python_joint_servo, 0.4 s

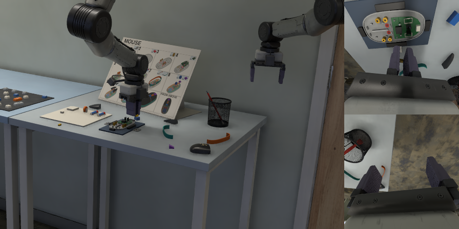R joints -57 7 2 133 5 -76 29, 54 -265 197, 0 0 -100, -43 -90 0, 94. L joints -19 33 -43 103 10 -67 74, 153 212 64, 0 0 -100, 45 -89 0, 12. Torso joints 702. Base. Camera -1479 734 542, 89 -37 -27, -36 -93 6
right.servo_j([-0.988, 0.117, 0.032, 2.315, 0.090, -1.329, 0.507])
right.gripper.move(0.094)
left.servo_j([-0.333, 0.572, -0.742, 1.795, 0.174, -1.163, 1.290])
left.gripper.move(0.012)
torso.move(0.702)
base.move(0.000, 0.000, 0.000)

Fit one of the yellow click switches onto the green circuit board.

right.servo_j([-0.989, 0.117, 0.033, 2.316, 0.090, -1.329, 0.507])
left.servo_j([-0.265, 0.532, -0.617, 1.687, 0.272, -1.165, 1.377])
left.gripper.move(0.000)
